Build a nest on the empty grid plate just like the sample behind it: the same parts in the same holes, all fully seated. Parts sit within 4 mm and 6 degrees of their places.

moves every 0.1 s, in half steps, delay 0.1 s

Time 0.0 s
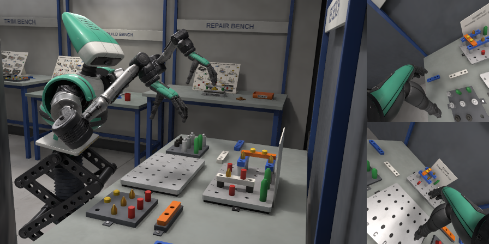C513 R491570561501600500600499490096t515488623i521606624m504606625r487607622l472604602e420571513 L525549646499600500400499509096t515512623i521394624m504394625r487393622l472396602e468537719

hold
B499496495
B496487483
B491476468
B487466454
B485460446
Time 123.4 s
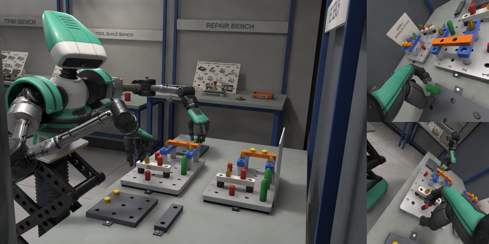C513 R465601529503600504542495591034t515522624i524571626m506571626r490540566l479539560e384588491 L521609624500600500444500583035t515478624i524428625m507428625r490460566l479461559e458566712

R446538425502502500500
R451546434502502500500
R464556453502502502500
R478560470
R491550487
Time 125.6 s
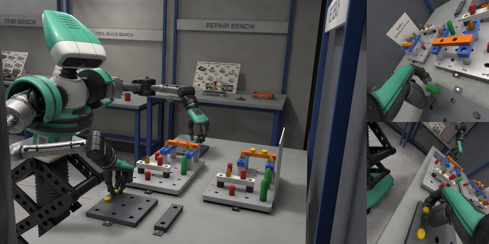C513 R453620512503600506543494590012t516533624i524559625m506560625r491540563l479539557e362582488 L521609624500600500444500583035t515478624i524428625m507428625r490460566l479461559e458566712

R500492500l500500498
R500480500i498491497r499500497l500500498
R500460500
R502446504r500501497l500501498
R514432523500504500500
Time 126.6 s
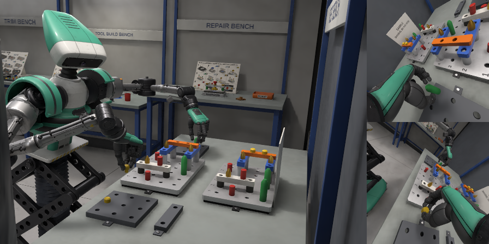C513 R461601525503600506551493586011t515533624i524558625m506560625r490542557l478541552e373585489 L521609624501600500444500583035t515478624i524428625m507428625r490460566l479461559e458566712

R562478599500520500500
R562482599500520498500
R562482601500520498500
R562482599500520498500
R562484599500520498500e589494541
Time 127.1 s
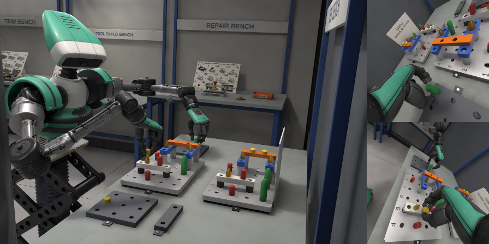C513 R476595550504600505565494576011t515533624i524558625m506560625r490543556l478542551e395589495 L521609624500600500444500583035t515478624i524428625m507428625r490460566l479461559e458566712

R562484599500520498500
R562484599500520498500
R562482597500520498500
R559486591500518498500
R552488582500516498500
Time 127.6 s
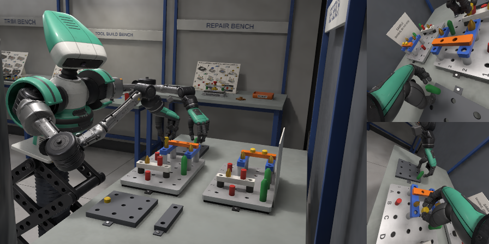C513 R492591575504600504576494564011t515533624i524558625m506560625r490543556l478542551e417587509 L521609624500600500444500583035t515478624i524428625m507428625r490460566l479461559e458566712

R541492563500514498500
R529498544500510498500
R516512521
R505522508500502500500
R500520500
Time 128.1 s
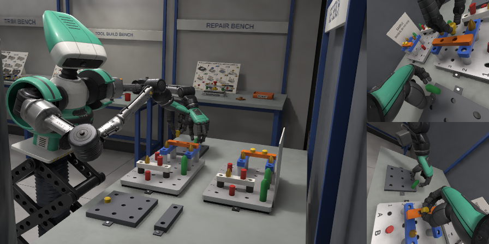C513 R501590589505600504582493556011t515533624i524558625m506560625r490543556l478542551e428584520 L521609624500600500444500583035t515478624i524428625m507428625r490460566l479461559e458566712

hold
hold
hold
R500502498 L500504500t500495501i500504501m500506500
R502506498 L500508500t500490501i500510501m500512500
R502512498 L500510500t500489500i500512500m500512500
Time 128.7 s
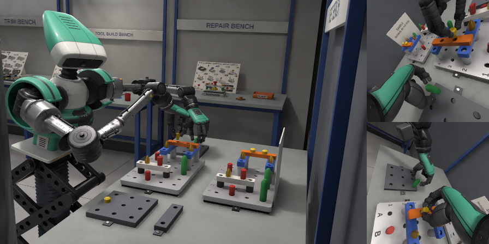C513 R501592589505600504583494556011t515533624i524558625m506560625r490543556l478542551e427585520 L521609624500600500444500583033t515477624i524429625m507429626r490460566l479461559e458566712

R500514500 Lt500496499i500503499m500503499
R498514500 Lt500492497i499504498m499504498r500500498l500500499
R498514500 Lt501487496i499505498m499507497r500500497l500500497
R500514500 Lt501486496m499508497l501500497
R500512500t502514495i497491497m500493497 Lt500490497m500507497r500500497
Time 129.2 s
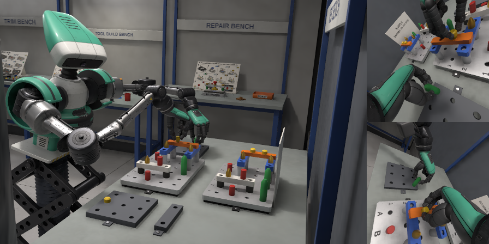C513 R501596589505600504583494556011t515533624i524558625m506560625r490543556l478542551e426587519 L521611624500600500444500583015t515468624i523439625m506437625r490460564l479461558e458566712

Li499503499r500500497l501499498
Ll500500498
Rt502515495 Lr500500497l500500498
Rt502513496i499492497m500494498 Ll500500498
Rt502511497i499493497m500495498 Lt500491498r500499497l500499498
Rt501505499i499496499m500497499
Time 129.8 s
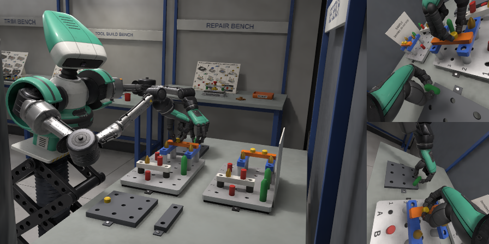C513 R501597589505600504583494556012t516532624i524559625m507560625r490543556l478542551e426588519 L521611624500600500444500583014t516468624i523439625m506438625r490460559l479460553e458566712

R500498500t499500500i499500500m500499500
Rt500499500i500501500m500501500 Lm500506498r500499499l500499499
R500496500t500499500i500502500m500502500
R498496500t500499500i500502500m500502500 L500494500
R498494500t500498500i500503500m500503500 L500484500t499490497r500499499l500499499e500488500
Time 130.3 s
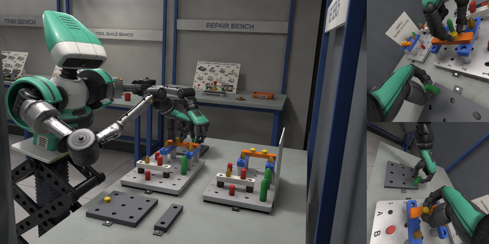C513 R501597589505600504583494556016t515530624i524561626m507561626r490543556l478542551e426588519 L521611624500600500444500583015t515468624i523439625m506438625r490459557l478459552e458566712

R498494500t500492500i500510500m500509500r500498504l501498502 L500468500
R500490500r500499503l500499503 L498454500
R500482500t500495500r500498507l501498506 L496436494
R500466500r500500504l500500504 L495416482
R491462485500498500500r500500504l500500502 L491406461
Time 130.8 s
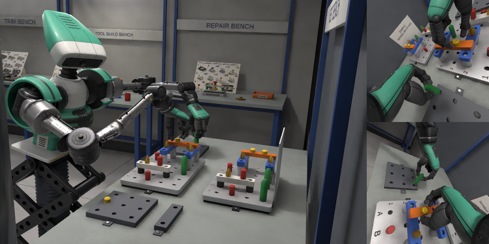C513 R501595589505600504583494556033t515523624i524571626m507571626r490542560l478540554e426586520 L521602623501600500444500583015t515468624i523439625m506438625r490458556l478458551e458563712

R477470462500492500500r500500502l500500502 L483412438
R461490435500486500500r500500502 L477428416e539470443
R447506412500482500500 L474446402e539470435
R440518401500480500500r500499501l500500501 L472462393e538474429
R438522397500478500500r500499501 L471474391e536480421
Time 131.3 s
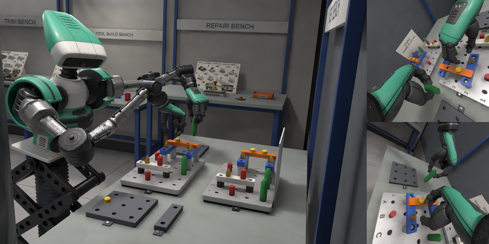C513 R495590578505600504578493562034t515523624i524571626m507571626r490541564l478540558e420586512 L517583607500600500444500583015t515468624i523439625m506438625r490458556l478458551e466557700

R438522399500478502500 L471484389e533482414
R438522399500478502500r500500501 L471490389e527482414
R438522399502478502500r500500501l501499501 L469496389e521484411
R438524397502478502500 L469500389t500489497i500504499m500508497r499499499e515484411
R438522397500478502500 L471504391t501488496i500505498m500508496
